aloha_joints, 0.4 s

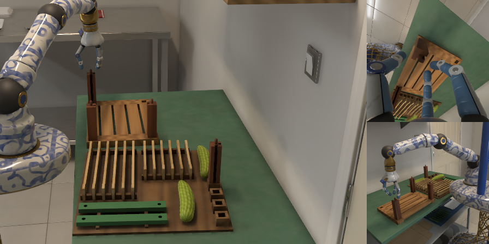R joints -63 54 9 48 -11 76 71, 323 573 204, 8 3 -100, 100 -2 8, 42, tips 0 -58 147, 12 6 146, -13 7 147. Torso joints 572. Base. Camera 334 -1552 956, 15 89 -43, 99 -16 2
[-1.103, 0.934, 0.149, 0.844, -0.190, 1.318, 1.247, 0.29, 0.000, -0.058, 0.147, 0.012, 0.006, 0.146, -0.013, 0.007, 0.147, 0.572, 0.000, 0.000, 0.000]

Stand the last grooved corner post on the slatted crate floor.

[-1.019, 0.745, 0.154, 0.973, -0.168, 1.376, 1.174, 0.28, 0.000, -0.057, 0.147, 0.012, 0.006, 0.146, -0.012, 0.007, 0.147, 0.572, 0.000, 0.000, 0.000]
